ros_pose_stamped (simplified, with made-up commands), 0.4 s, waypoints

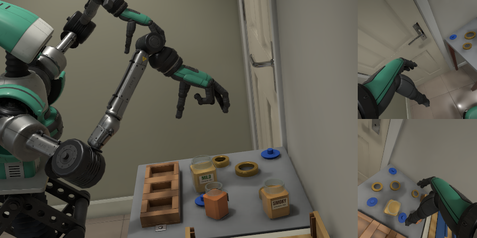R 548 -281 1138, 0 0 -100, 100 0 0, 96, tips 15 -12 123, 23 106 124, 6 106 125, -10 40 69, -22 38 67. L 424 169 1220, 0 0 -100, -100 0 0, 96, tips 15 12 123, 21 -106 124, 4 -106 125, -13 -107 122, -28 -104 102. Base. Camera 451 -1587 1623, 3 93 -36, 99 -8 -14
right_pose: {position: {x: 0.5479, y: -0.2812, z: 1.1378}, orientation: {x: -0.707, y: -0.707, z: 0.000, w: 0.000}}
right_gripper: {position: 0.0960}
right_thumb: {thumb_x: 0.0150, thumb_y: -0.0122, thumb_z: 0.1230}
right_index: {index_x: 0.0232, index_y: 0.1055, index_z: 0.1243}
right_middle: {middle_x: 0.0059, middle_y: 0.1063, middle_z: 0.1253}
right_ring: {ring_x: -0.0096, ring_y: 0.0400, ring_z: 0.0693}
right_little: {little_x: -0.0216, little_y: 0.0379, little_z: 0.0668}
left_pose: {position: {x: 0.4241, y: 0.1692, z: 1.2203}, orientation: {x: 0.707, y: -0.707, z: 0.000, w: 0.000}}
left_gripper: {position: 0.0960}
left_thumb: {thumb_x: 0.0151, thumb_y: 0.0120, thumb_z: 0.1231}
left_index: {index_x: 0.0211, index_y: -0.1057, index_z: 0.1242}
left_middle: {middle_x: 0.0040, middle_y: -0.1062, middle_z: 0.1253}
left_ring: {ring_x: -0.0125, ring_y: -0.1069, ring_z: 0.1215}
left_little: {little_x: -0.0281, little_y: -0.1044, little_z: 0.1022}
base: {forward: 0.0000, left: 0.0000, turn_left: 0.000}

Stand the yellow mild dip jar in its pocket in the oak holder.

right_pose: {position: {x: 0.5472, y: -0.2812, z: 1.1284}, orientation: {x: -0.704, y: -0.710, z: 0.000, w: 0.000}}
right_gripper: {position: 0.0883}
right_thumb: {thumb_x: 0.0150, thumb_y: -0.0023, thumb_z: 0.1240}
right_index: {index_x: 0.0242, index_y: 0.0975, index_z: 0.1253}
right_middle: {middle_x: 0.0059, middle_y: 0.0963, middle_z: 0.1253}
right_ring: {ring_x: -0.0103, ring_y: 0.0398, ring_z: 0.0657}
right_little: {little_x: -0.0216, little_y: 0.0389, little_z: 0.0598}
left_pose: {position: {x: 0.4241, y: 0.1690, z: 1.2203}, orientation: {x: 0.707, y: -0.707, z: 0.000, w: 0.000}}
